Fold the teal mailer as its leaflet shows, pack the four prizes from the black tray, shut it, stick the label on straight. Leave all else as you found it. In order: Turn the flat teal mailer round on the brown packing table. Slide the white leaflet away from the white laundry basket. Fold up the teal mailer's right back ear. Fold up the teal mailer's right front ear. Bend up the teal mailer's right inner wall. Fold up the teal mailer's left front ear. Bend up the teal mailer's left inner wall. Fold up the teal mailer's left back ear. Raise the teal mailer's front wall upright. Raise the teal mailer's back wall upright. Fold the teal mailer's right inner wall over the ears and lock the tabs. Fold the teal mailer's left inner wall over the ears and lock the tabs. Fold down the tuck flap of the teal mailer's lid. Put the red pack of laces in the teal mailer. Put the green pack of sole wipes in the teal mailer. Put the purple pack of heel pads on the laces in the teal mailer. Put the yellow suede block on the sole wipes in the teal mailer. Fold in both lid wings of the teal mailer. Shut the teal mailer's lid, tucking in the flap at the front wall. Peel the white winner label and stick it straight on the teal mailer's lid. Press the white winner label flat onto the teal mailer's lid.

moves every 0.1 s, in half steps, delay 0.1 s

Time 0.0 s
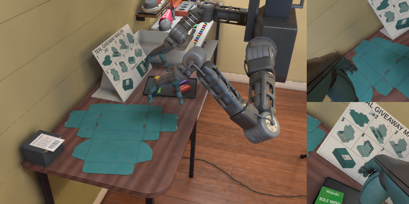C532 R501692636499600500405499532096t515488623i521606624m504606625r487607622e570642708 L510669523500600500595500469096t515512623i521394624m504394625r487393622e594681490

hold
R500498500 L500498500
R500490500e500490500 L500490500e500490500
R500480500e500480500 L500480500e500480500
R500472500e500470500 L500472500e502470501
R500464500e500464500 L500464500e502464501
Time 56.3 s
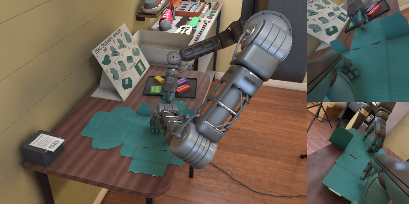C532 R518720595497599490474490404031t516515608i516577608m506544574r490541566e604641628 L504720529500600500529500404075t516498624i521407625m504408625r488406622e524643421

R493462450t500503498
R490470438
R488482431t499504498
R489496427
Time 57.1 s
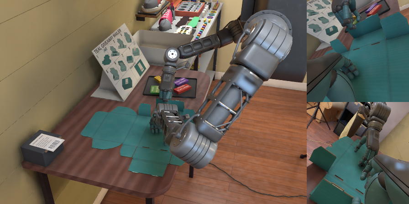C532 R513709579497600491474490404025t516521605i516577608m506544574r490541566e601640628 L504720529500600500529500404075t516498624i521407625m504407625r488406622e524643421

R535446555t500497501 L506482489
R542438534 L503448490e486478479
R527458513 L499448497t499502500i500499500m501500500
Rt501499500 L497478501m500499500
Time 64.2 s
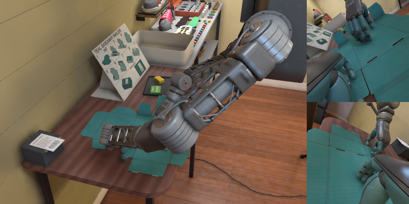C532 R509721544499600499427499432075t515500624i521591625m504590625r488591622e601656608 L470724508502600510475510404029t516483607i516423608m506457574r490460566e512633425

Rt495518500m499510502
hold
Rt495519500 L506508502
L506506506
Rt495519500 L506498506t501500500
Rt495520500 L506488506
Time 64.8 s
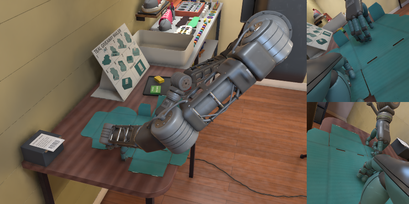C532 R509721544499600499426499432075t515501624i521591625m504590625r488591622e601656608 L470724508502600509475510404030t515485607i516423608m506457574r490460566e512633425

Rm499510502 L505474510t501498500
Rt495520500 L504460514
L507452525e487476489
L506450529e485474495
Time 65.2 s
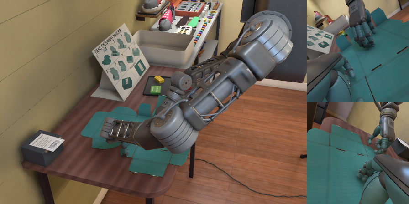C532 R509721544499600499426499432071t515506625i521591625m504591626r488591622e601656608 L471718511503599510474511404029t516483607i516423608m506457574r490460566e511631424

Rm499509501 L510454543e486482506
Rt496512500 L514464555e486490519
Rt497509499 L516480562e487498529
Rt497506500m498509500 L516494562e488504538
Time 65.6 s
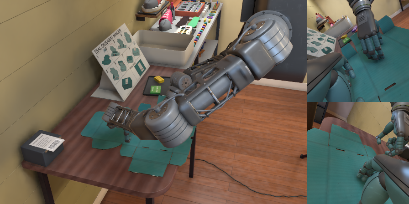C532 R509721544499600500426499432065t513512625i521591625m504591626r488591622e601656608 L474709521503599510474510404028t516483607i516423608m506457574r490460566e508627425

Rt498504500 L517514560e492512546
Rt499501500 L516532555e498520552
Rt499500500 L513544546
Rt499498501m500505501 L511554533
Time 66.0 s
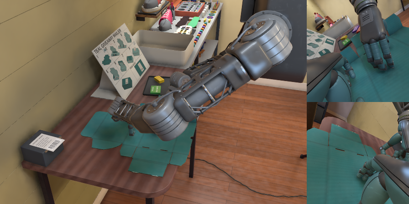C532 R509721544499600500427499432066t513512624i521591625m503594625r488591622e601656608 L477713534503599510474510404028t516483607i516423608m506457574r490460566e506630435

Rt500497501m500504501 L507548519
Rt500496501m500503500 L506536508
Rt500494500m500502500 L504522501
Rt500493500m500502500
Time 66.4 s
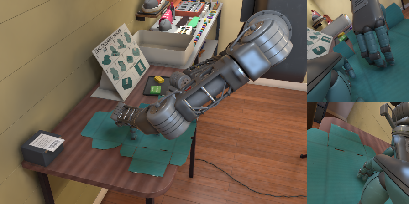C532 R508721544499600500427499432068t514510624i521591625m504594626r488591622e601656608 L478722538503599510474510404028t516483607i516423608m506457574r490460566e509635443

Rt500492500m500501500 L503504499
Rt501492500
Rt501491500m500501500 L504480499
Rt501490500m500501501 L503442499
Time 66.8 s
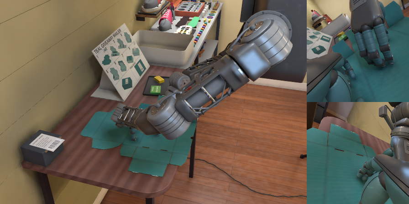C532 R508721543499600500427500432069t514508624i521591625m504593625r488591622e600656607 L478722538503599510474510404028t516483607i516423608m506457574r490460566e509636444

Rt501489500m500500501 L505416483e475454446
Rt501488500m500500501 L516412461e482448425
Rt501488500 L537434442e498456413
Rt501487499 L563464434503500499500e516468411
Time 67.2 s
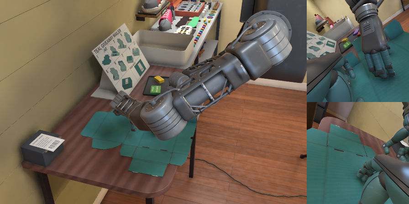C532 R507721543499600500427499432069t514507625i521591625m504591626r488591622e600656607 L480705532502600510475510404028t516483607i516423608m506457574r490460566e505627433

Rt502487499m500501500 L579490430
R520534510 L584508428
Rt502486498 L581522429
Rt501491499i500499500 L578530426
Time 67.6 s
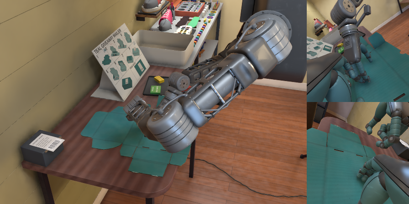C532 R507721543499600500427500432070t514506625i521591625m504591626r488591622e600656607 L493703519502599511475511404028t516483607i516423608m506457574r490460566e510622414

Rt501500500i500496501m500499500 L570538426
Rt501507500i500494500m500497499 L563548426e536490453
Rt501505500i500496500m500497500 L556560428
Rt501502500i500499500 L548568429
